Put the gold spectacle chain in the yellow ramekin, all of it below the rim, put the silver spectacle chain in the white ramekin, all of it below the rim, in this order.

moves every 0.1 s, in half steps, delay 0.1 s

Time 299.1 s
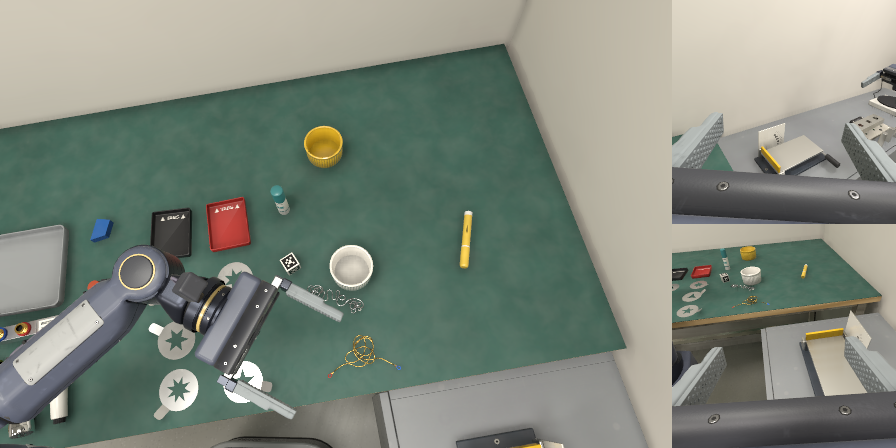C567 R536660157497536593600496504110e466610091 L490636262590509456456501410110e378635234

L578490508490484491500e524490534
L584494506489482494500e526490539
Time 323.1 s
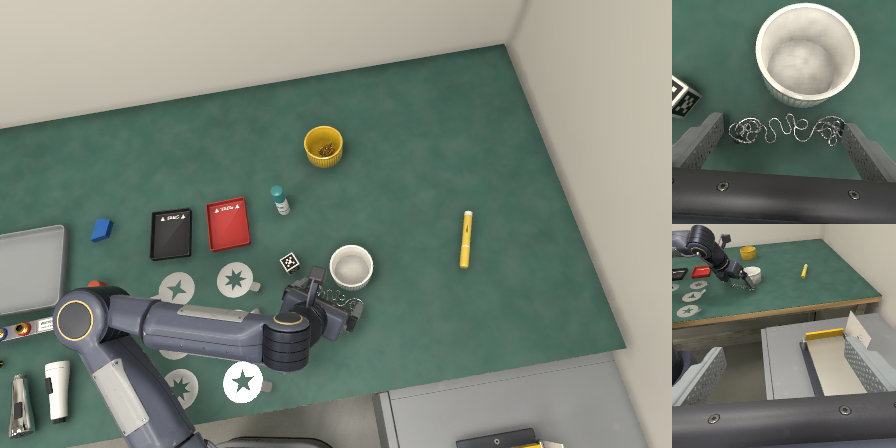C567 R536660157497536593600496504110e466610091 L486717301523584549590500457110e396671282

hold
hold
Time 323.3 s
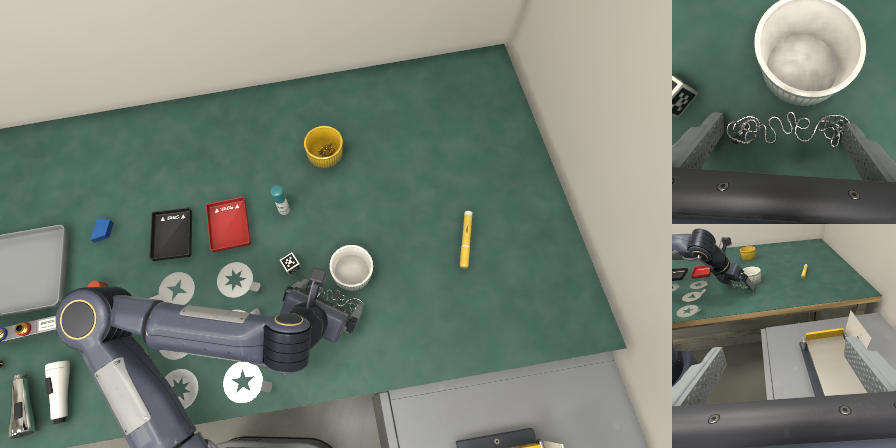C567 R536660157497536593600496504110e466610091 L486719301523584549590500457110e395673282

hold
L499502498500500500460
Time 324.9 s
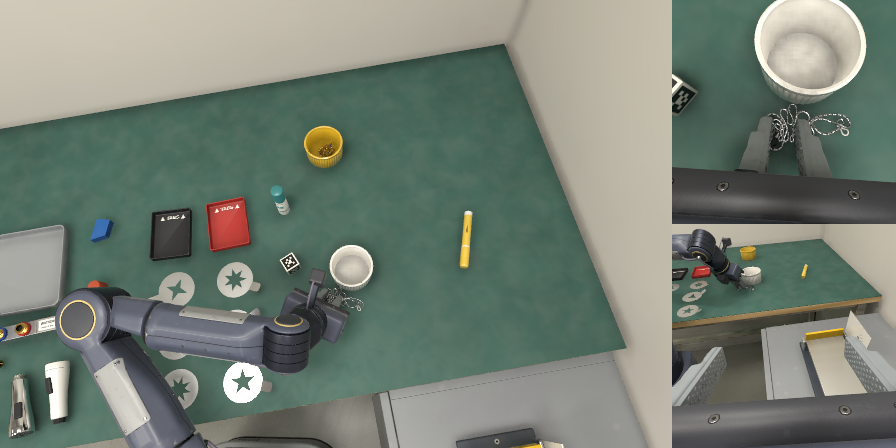C567 R536660156497536593600496504110e466610091 L486719300523584549590500457028e395672282

hold
hold
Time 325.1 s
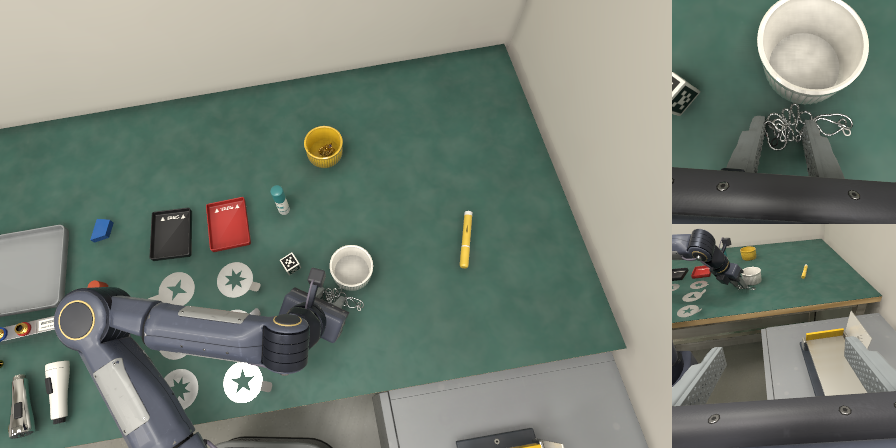C567 R536660157497536593600496504110e466610091 L486719300523584549590500457035e395672282

hold
hold
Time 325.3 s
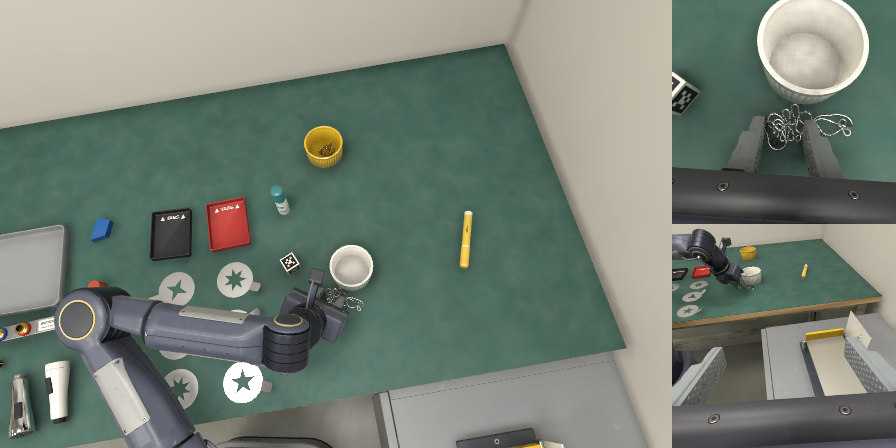C567 R536660157497536593600496504110e466610091 L486719300523584549591501458035e395672282

hold
hold
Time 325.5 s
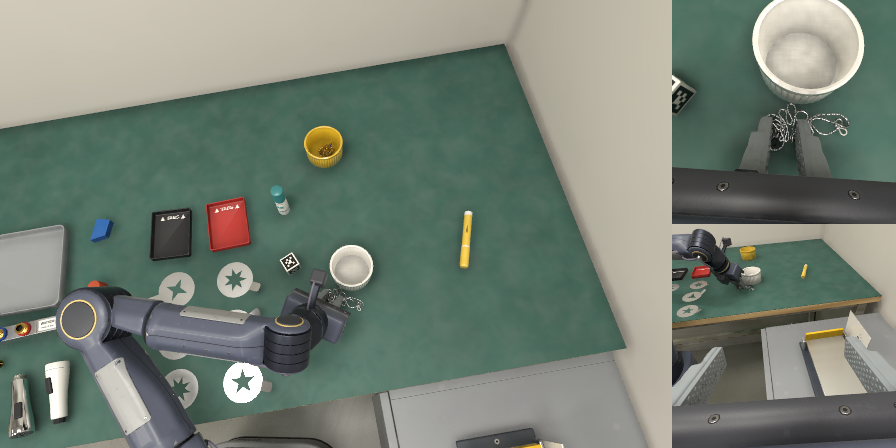C567 R536660156497536593600496504110e466610091 L487719300523584549590500457014e396672283

L497502503
hold
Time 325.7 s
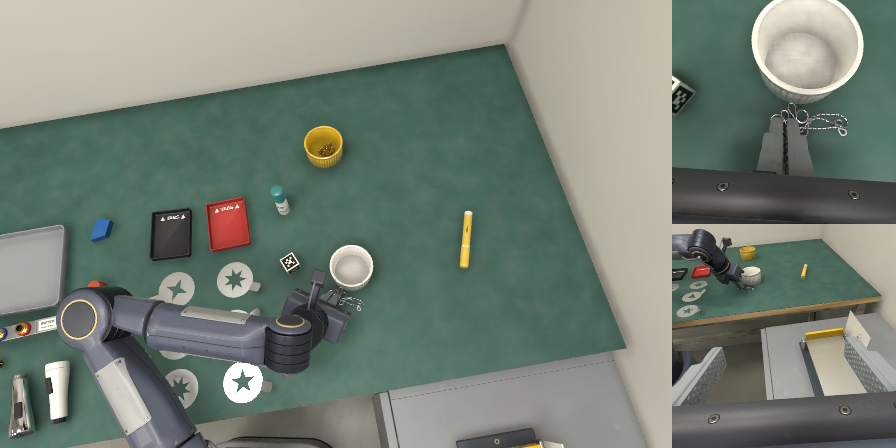C567 R536660156497536593600496504110e466610091 L487719300523584549590500457002e396672283

hold
hold
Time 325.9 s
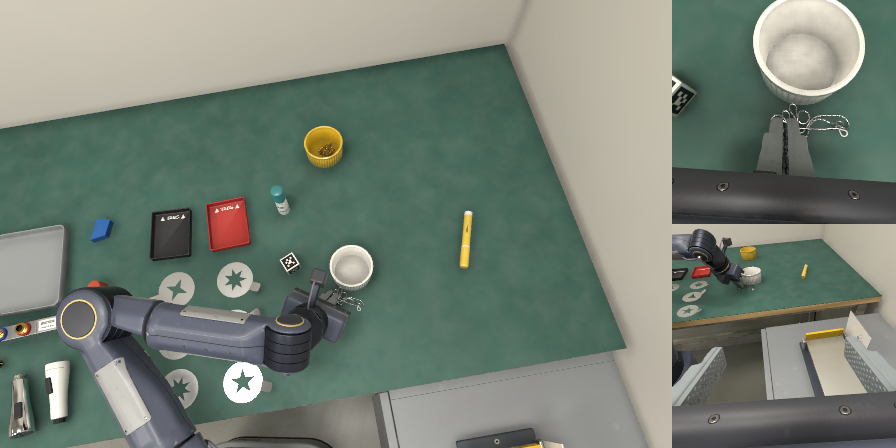C567 R536660157497536593600496505110e466610091 L487719300523584549590500457002e396672283

hold
L497482499
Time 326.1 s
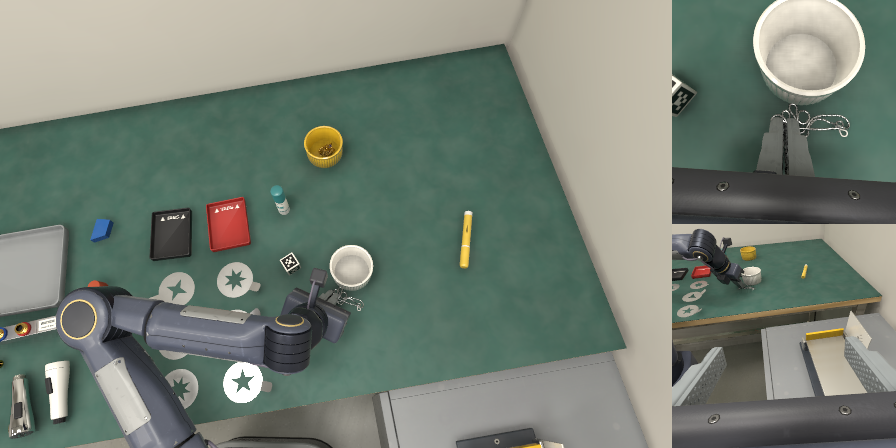C567 R536660157497536593600496505110e466610091 L487719300523584549590500457002e396672283

L497458499
L498430501e500472494
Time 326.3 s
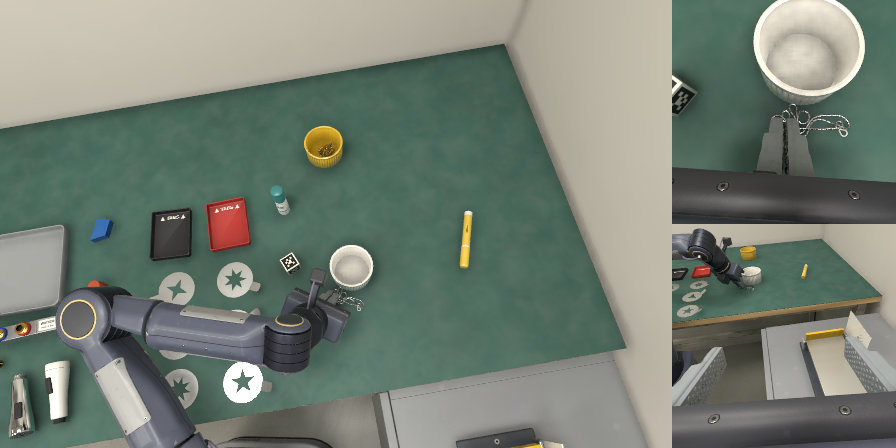C567 R536660157497536593600496505110e466610091 L486718300523584549590500457002e396671282

L500410500e502468495
L499400498500502500500e503462492
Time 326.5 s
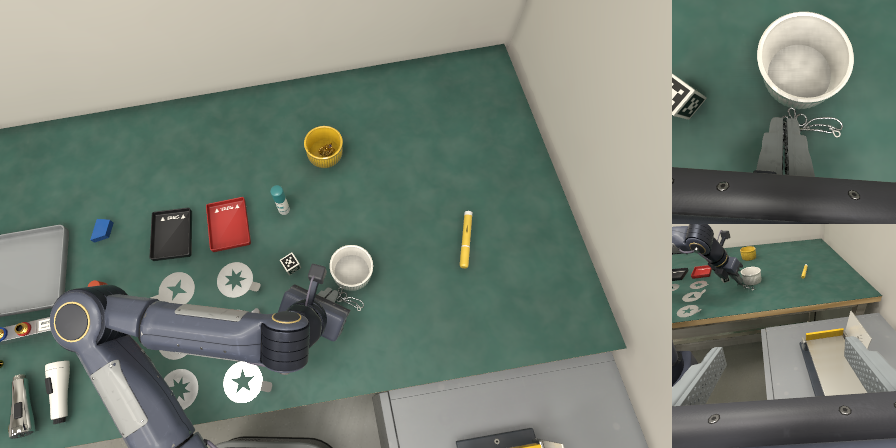C567 R536660157497536593600496504110e466610091 L486711301523584549590500457002e396668282

L499398498502504499500e505460490
L499398498e507462491
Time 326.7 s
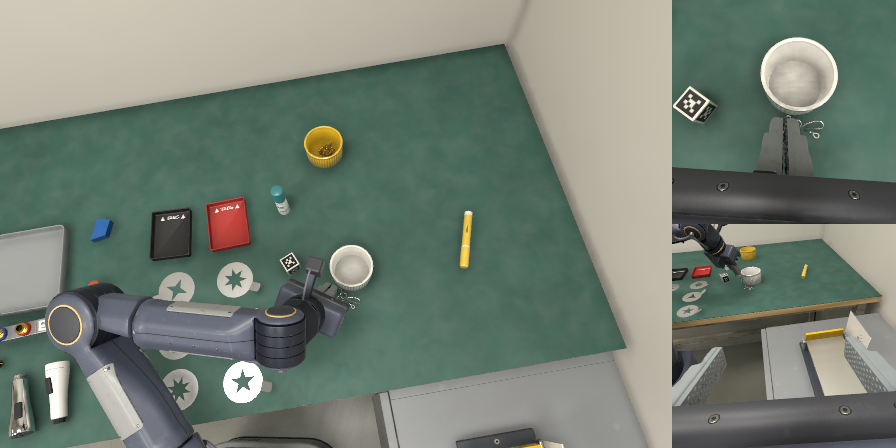C567 R536660157497536593600496504110e466610091 L486701300523584549590500457002e396664281

L499402498502502499500e510462492
L500400500502502499500e512462493
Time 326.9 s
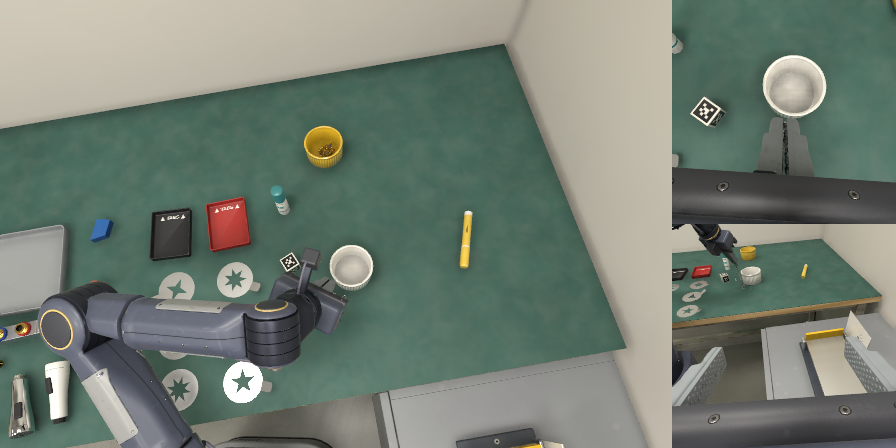C567 R536660157497536593600496504110e466610091 L486690300524584549590500456002e397661280

L498402501504502499500e514464492
L497420499504502499500e512468491
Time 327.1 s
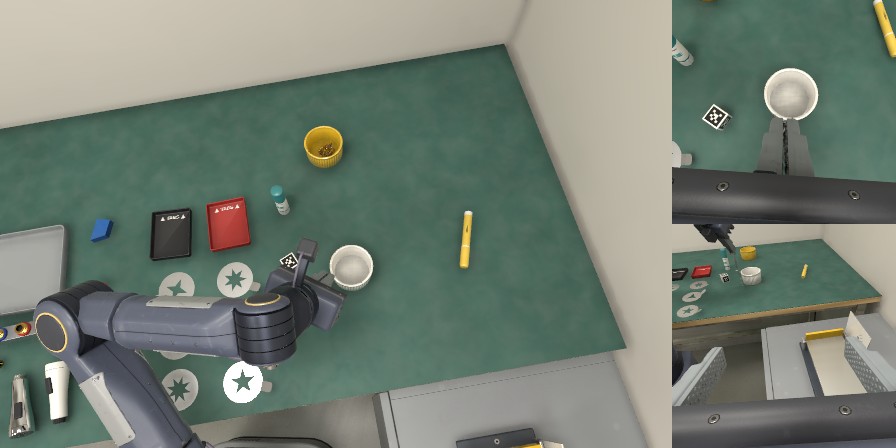C567 R536660157497536593600496504110e466610091 L487677300525583549589500455002e399655279

L499442498e503468486
L499470498e499476485
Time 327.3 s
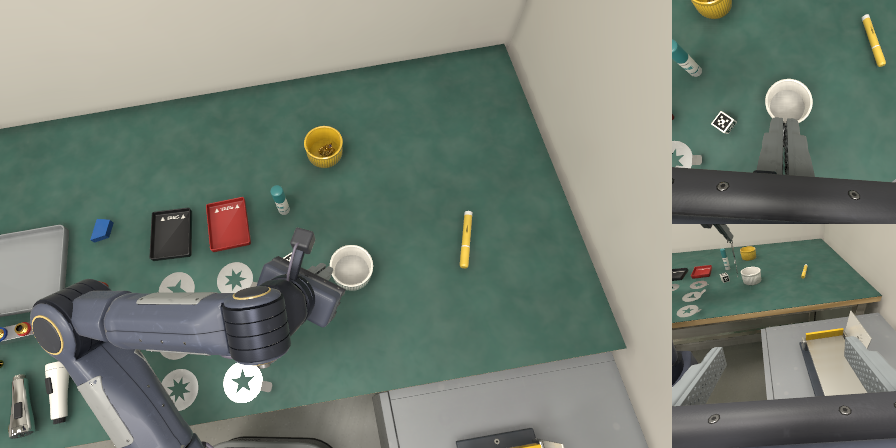C567 R536660157497536593600496504110e466610091 L486670300526583550589500454002e400651277

L499490498
hold
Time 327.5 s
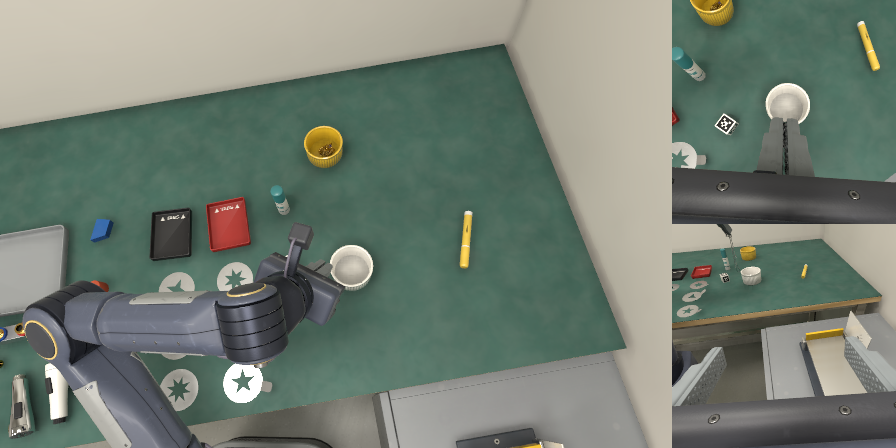C567 R536660157497536593600496504110e466610091 L487667300526583550589500454002e400650276

hold
hold
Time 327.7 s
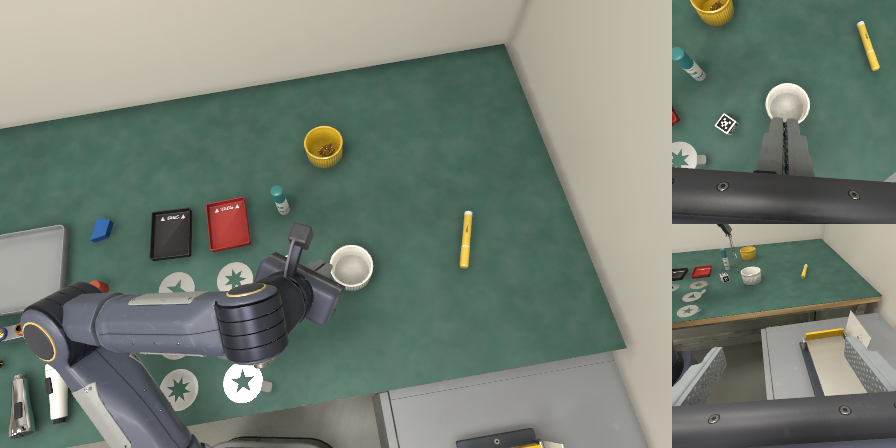C567 R536660157497536593600496504110e466610091 L487667300526583550589500454002e400650276

hold
L498500501
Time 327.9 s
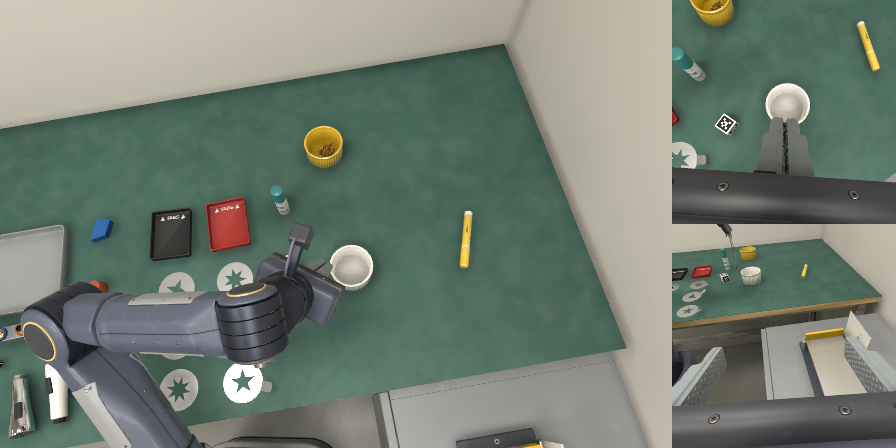C567 R536660157497536593600496504110e466610091 L487667300526582550589500454002e400650276

hold
hold
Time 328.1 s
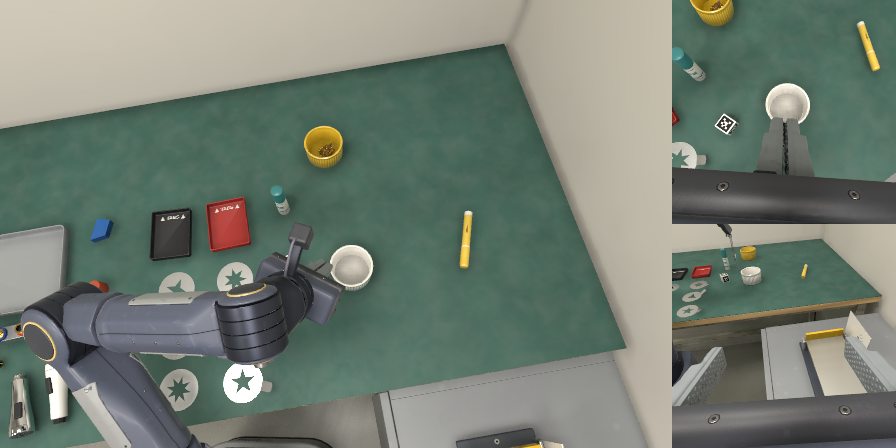C567 R536660157497536593600496504110e466610091 L487668301526582550589500454002e400650276

hold
hold
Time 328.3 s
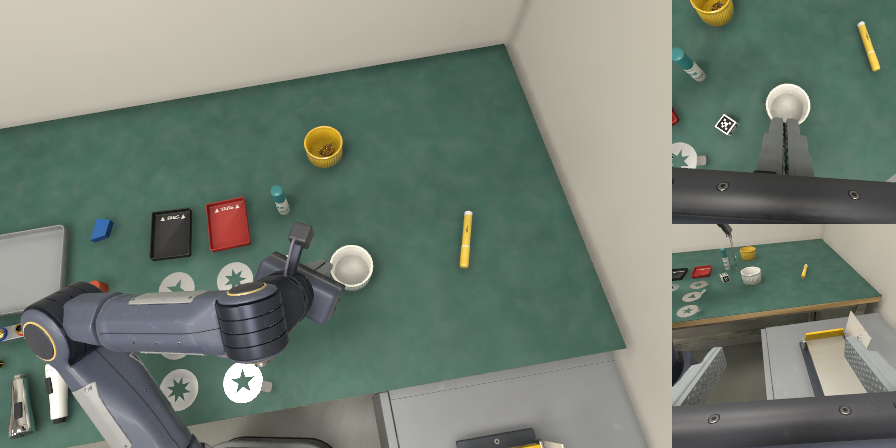C567 R536660157497536593600496504110e466610091 L487668301526582550589500454002e400650276

hold
hold
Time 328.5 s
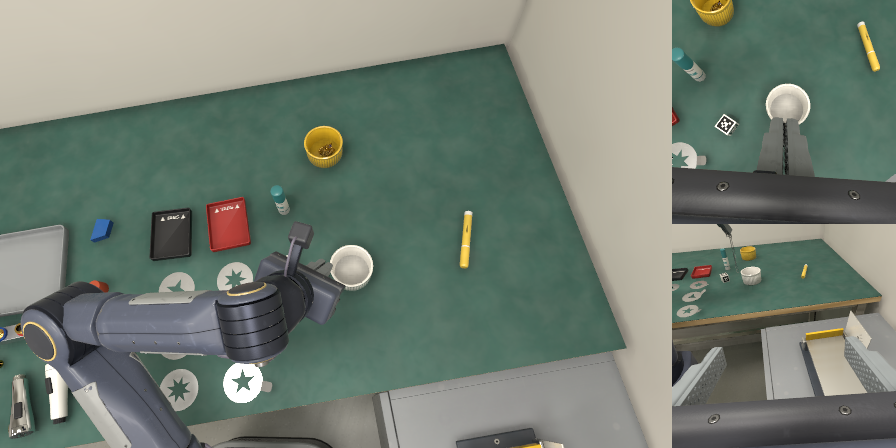C567 R536660157497536593600496504110e466610091 L487668301526582550589500454002e400650276

hold
hold
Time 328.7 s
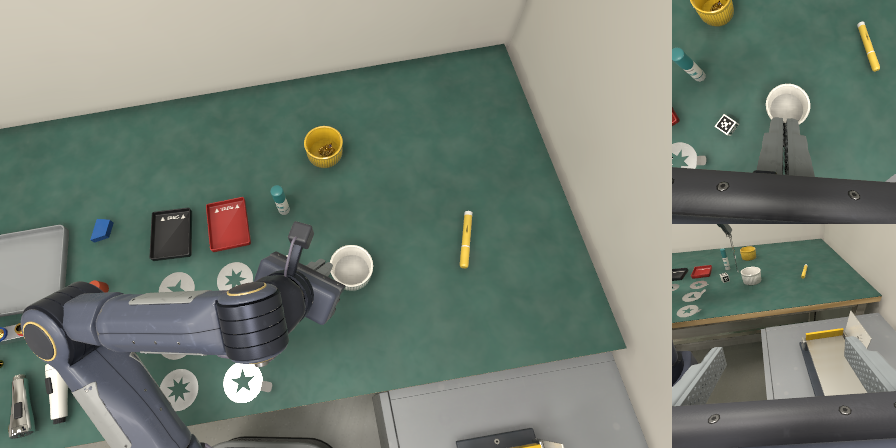C567 R536660157497536593600496504110e466610091 L487668301526582550589500454002e400650276

hold
hold
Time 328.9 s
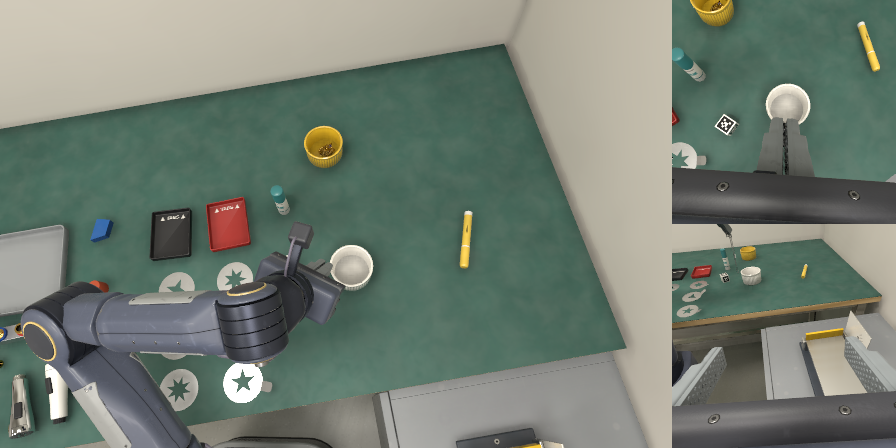C567 R536660157497536593600496504110e466610091 L487668301526582550589500454002e400650276

hold
hold
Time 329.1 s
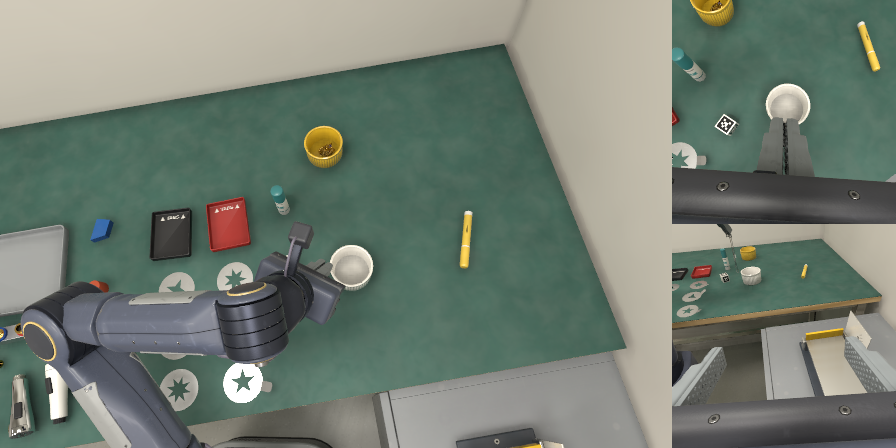C567 R536660157497536593600496504110e466610091 L487668301526582550589500454002e400650276

hold
hold
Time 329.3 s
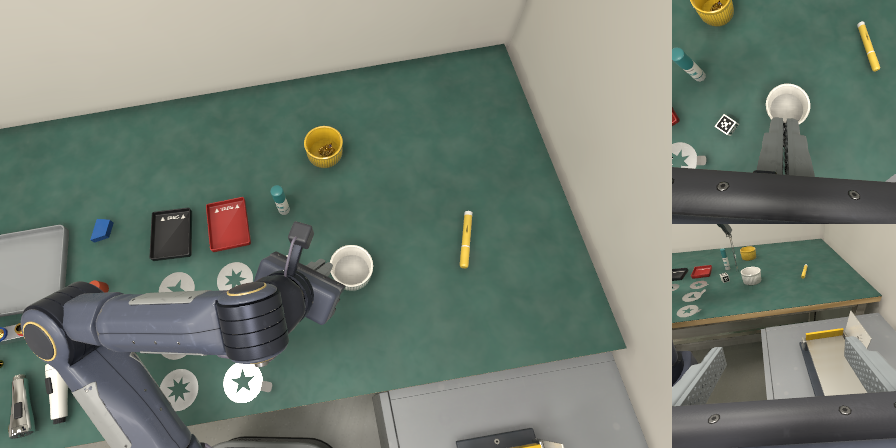C567 R536660157497536593600496504110e466610091 L487668301526582550589500454002e400650276

hold
hold
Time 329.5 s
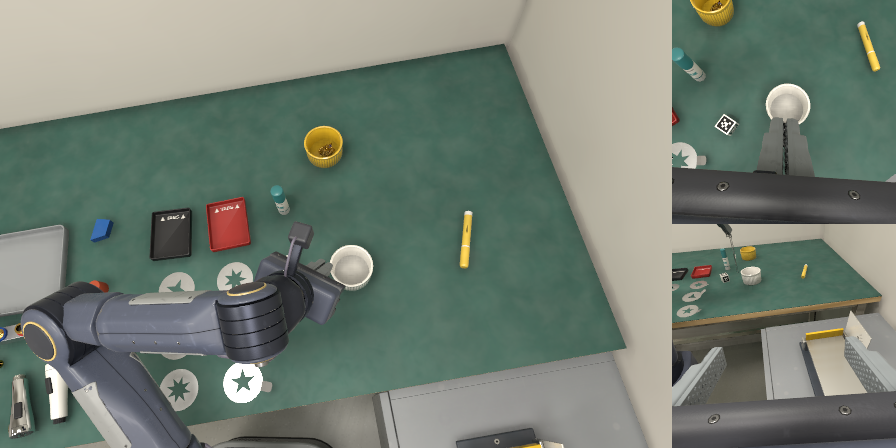C567 R536660157497536593600496504110e466610091 L487668301526582550589500454002e400650276

hold
hold
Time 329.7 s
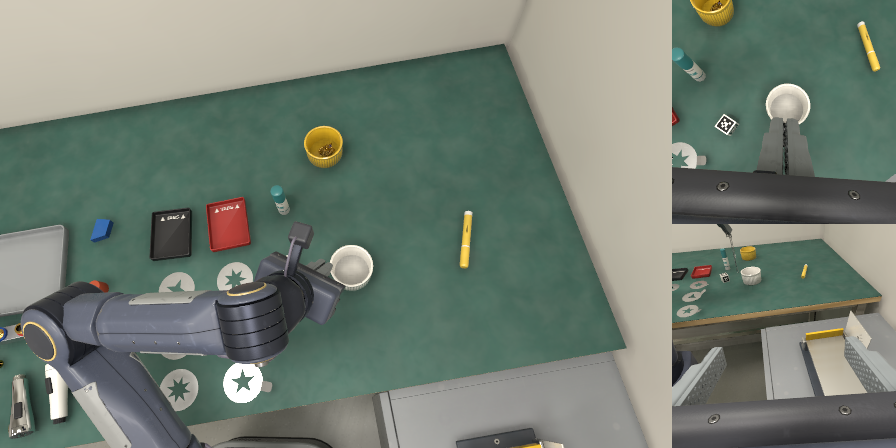C567 R536660157497536593600496504110e466610091 L487668301526582550589500454002e400650276

hold
hold
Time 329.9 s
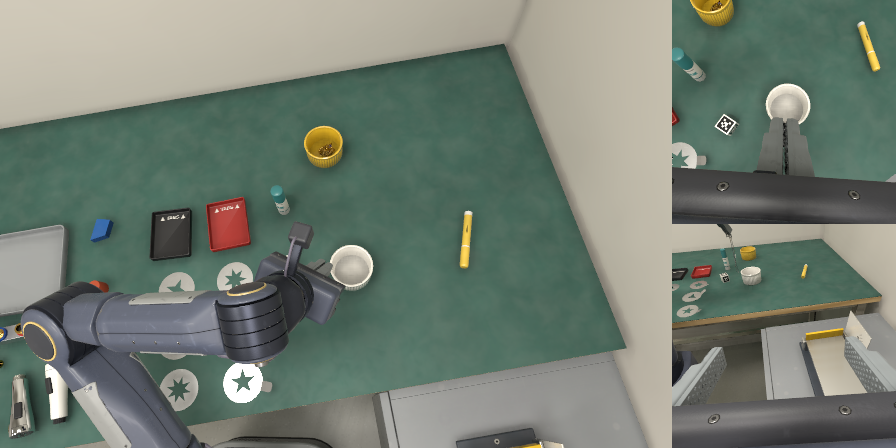C567 R536660157497536593600496504110e466610091 L487668301526582550589500454002e400650276

hold
hold
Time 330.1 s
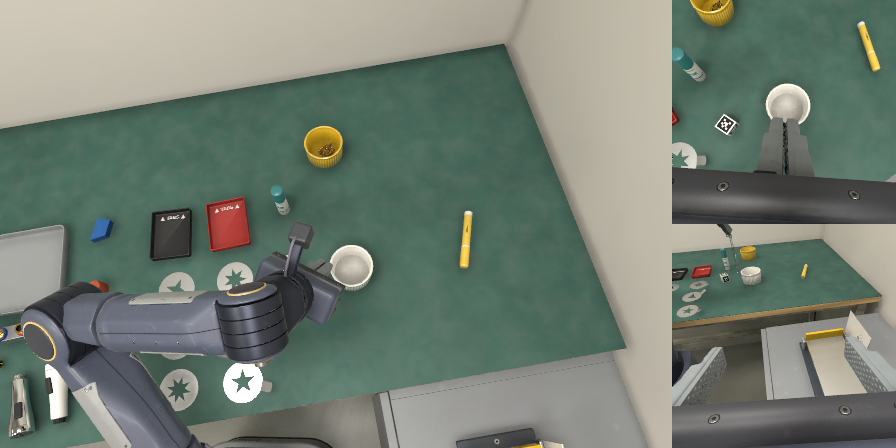C567 R536660157497536593600496504110e466610091 L487668301526582550589500454002e400650276

hold
hold
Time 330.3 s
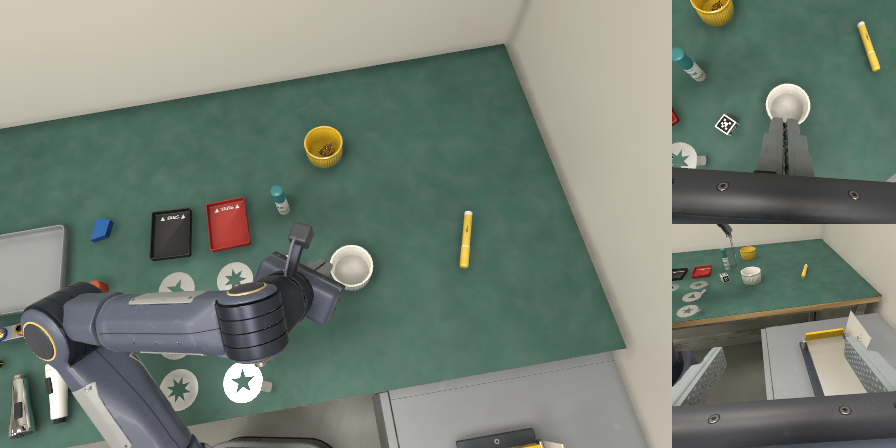C567 R536660157497536593600496504110e466610091 L487668301526582550589500454002e400650276

hold
hold
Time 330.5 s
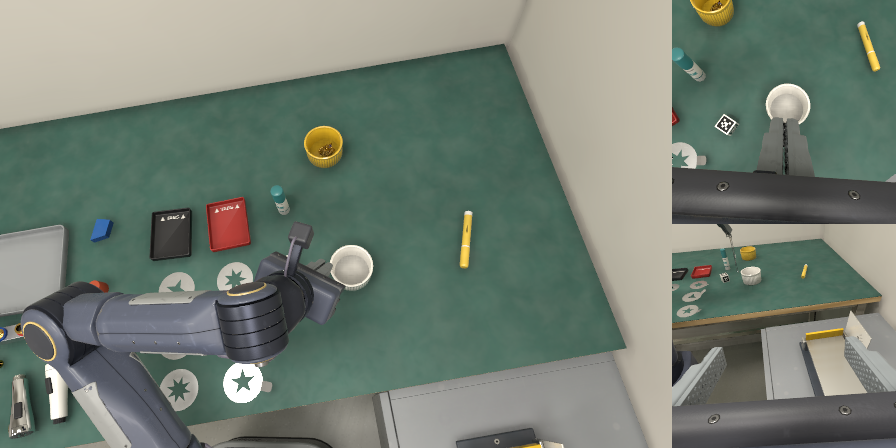C567 R536660157497536593600496504110e466610091 L487668301526582550589500454002e400650276

hold
hold
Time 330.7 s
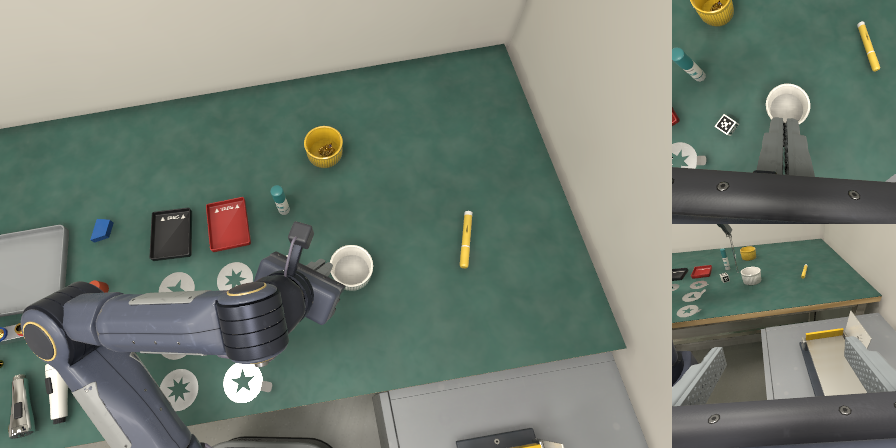C567 R536660157497536593600496504110e466610091 L487668301526582550589500454002e400650276

hold
hold
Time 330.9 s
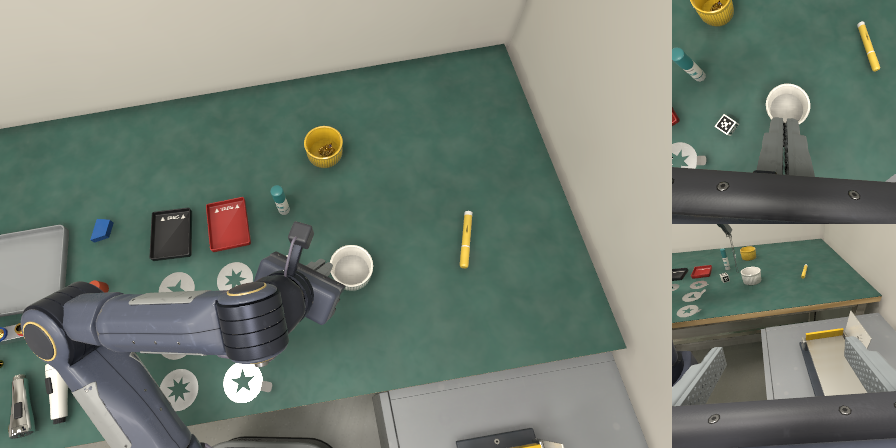C567 R536660157497536593600496504110e466610091 L487668301526582550589500454002e400650276

hold
hold
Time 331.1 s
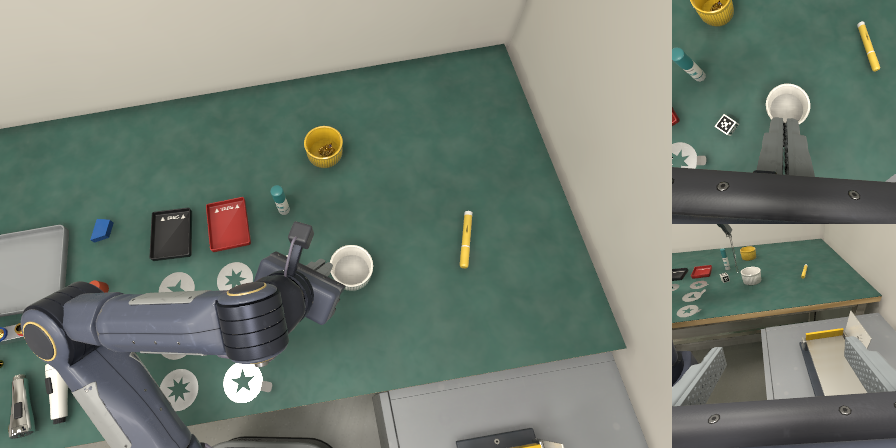C567 R536660157497536593600496504110e466610091 L487668301526582550589500454002e400650276

hold
hold
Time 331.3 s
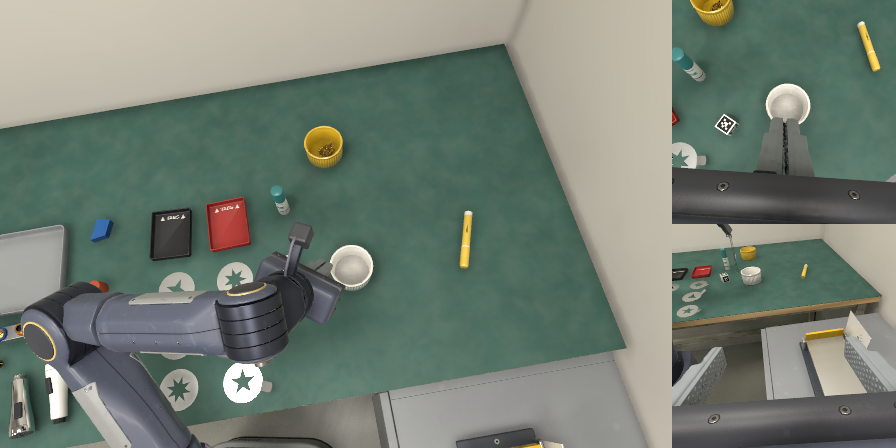C567 R536660157497536593600496504110e466610091 L487668301526582550589500454002e400650276

hold
hold
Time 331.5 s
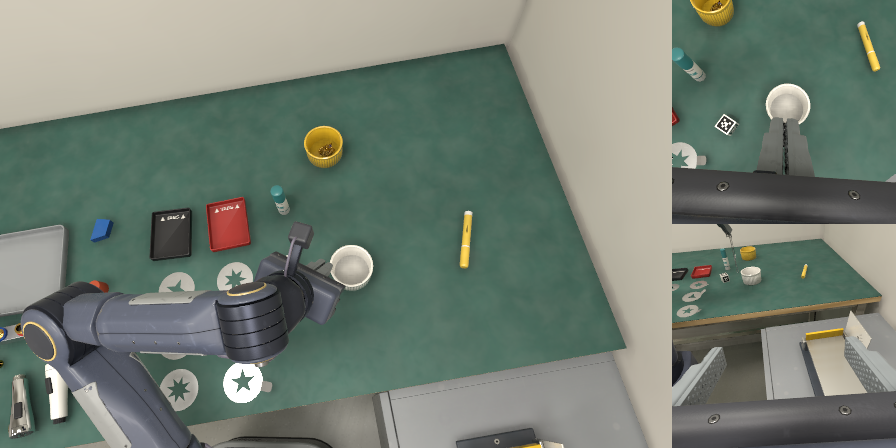C567 R536660157497536593600496504110e466610091 L487668301526582550589500454002e400650276

hold
hold
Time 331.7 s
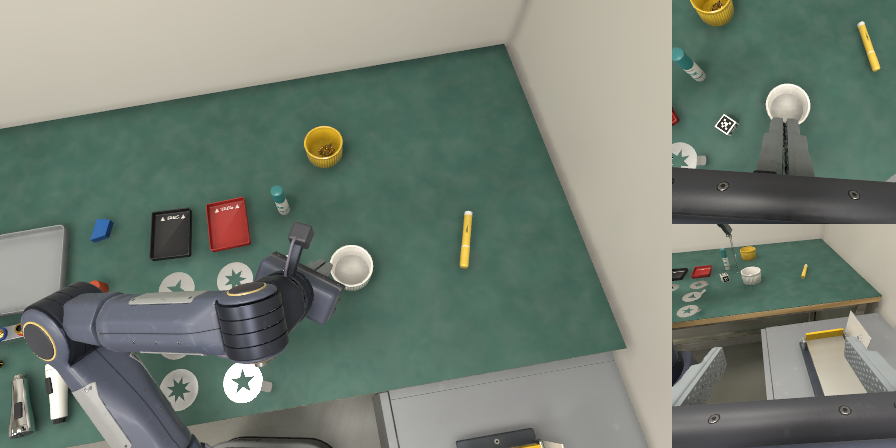C567 R536660157497536593600496504110e466610091 L487668301526582550589500454002e400650276

L503496503
L508492510502502499500
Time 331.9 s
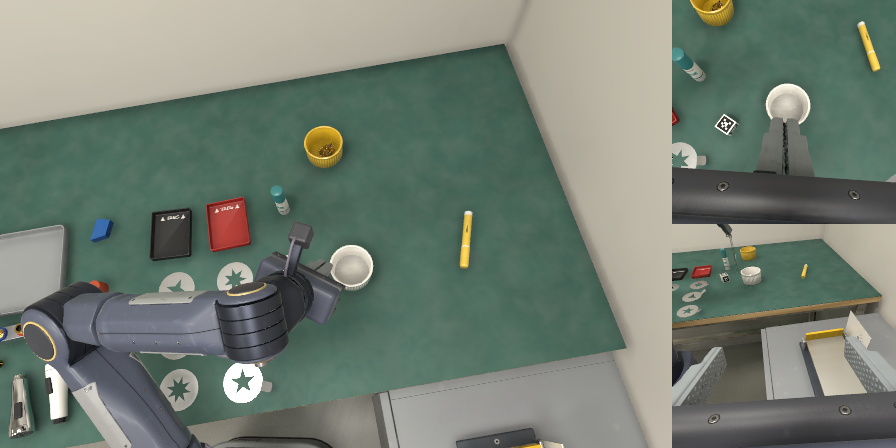C567 R536660157497536593600496504110e466610091 L487668301526582550589500454002e400650276

L514492520
L517492528
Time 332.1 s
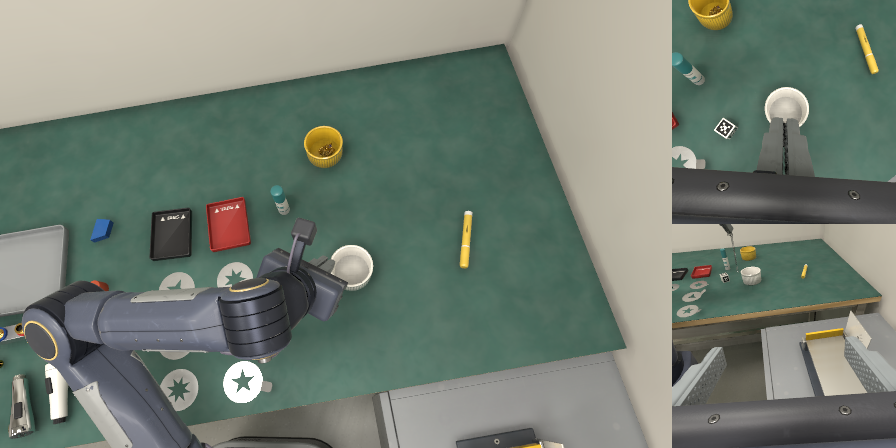C567 R536660157497536593600496504110e466610091 L488667302526582551588500453002e401649276

L524492536
L529494540501502497500
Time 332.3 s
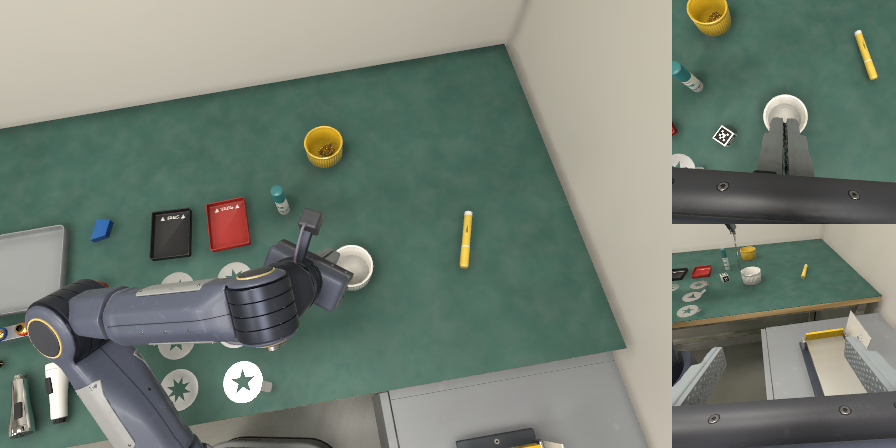C567 R536660157497536593600496504110e466610091 L490666306526582550588500453002e402648277

L528506539e523502515
L521520533e517510515
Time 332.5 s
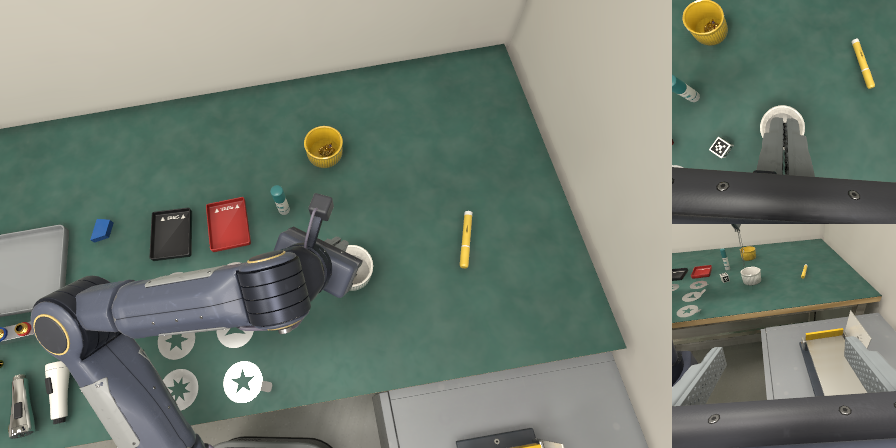C567 R536660157497536593600496504110e466610091 L494666310527582550588500453002e405647278

L516534524e510514513
L511548517e502518512
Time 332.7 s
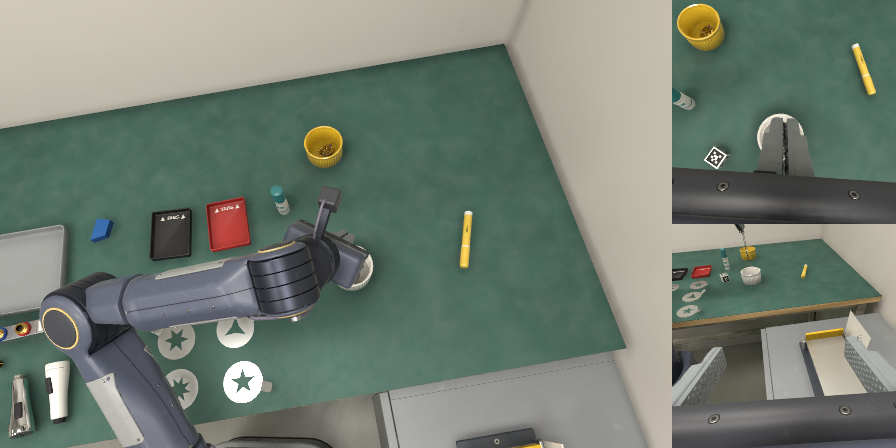C567 R536660157497536593600496504110e466610091 L496669314527582550588500453002e407648279

L505564509500502500500e498524511
L501576502498502501500e494530511
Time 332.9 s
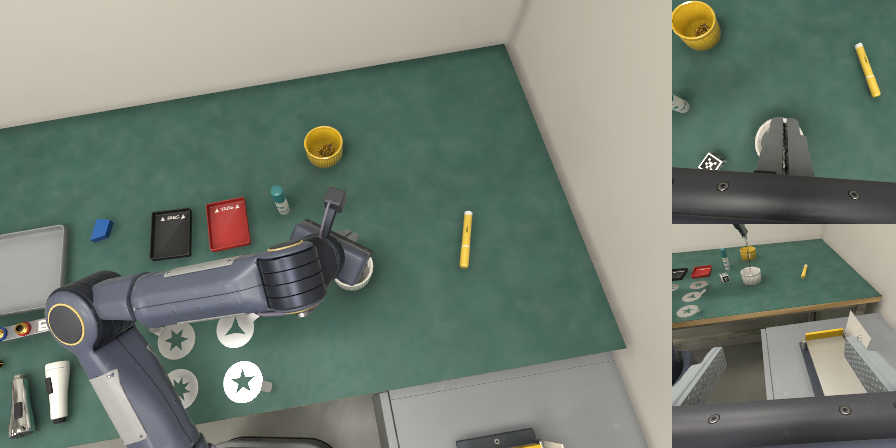C567 R536660157497536593600496504110e466610091 L497675315527582551588500453002e407650281

L499580498498500501500e491532510
L499582498498500501500e491532510
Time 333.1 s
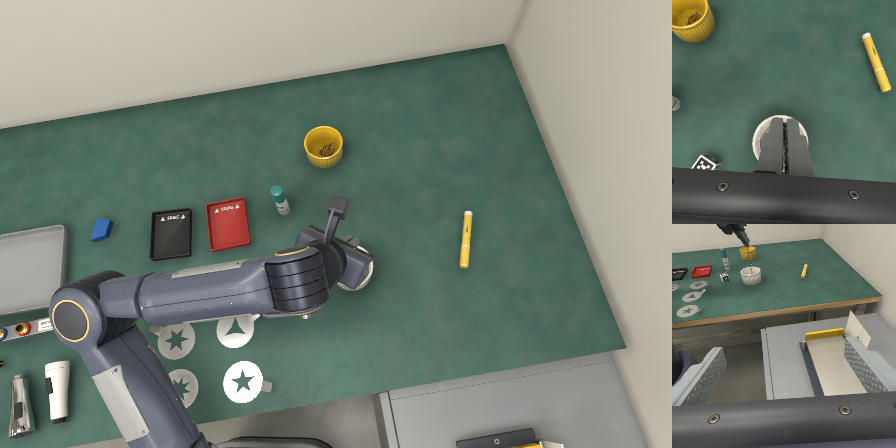C567 R536660157497536593600496504110e466610091 L497683316527582550588500452002e406653282

L499580496e491534510
L497578497e491534510
